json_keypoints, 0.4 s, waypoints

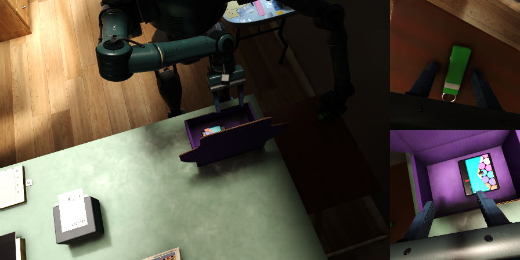R 411 32 419, 55 -1 -84, -2 -100 0, 68. L 391 530 12, 0 0 -100, 97 23 0, 55. Base. Camera 818 -151 1259, -39 6 -92, 27 96 -6
{"right": {"points": [345.9, 33.3, 519.3, 412.3, 76.0, 418.9, 410.6, -11.7, 418.8]}, "left": {"points": [390.6, 530.1, 132.1, 427.6, 538.9, 12.2, 354.1, 521.4, 12.0]}, "base": [0.0, 0.0, 0.000]}

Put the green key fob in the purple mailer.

{"right": {"points": [346.1, 33.7, 519.1, 412.5, 76.3, 418.6, 410.8, -11.4, 418.6]}, "left": {"points": [390.2, 530.1, 130.9, 407.9, 534.4, 11.0, 373.4, 526.2, 10.8]}}
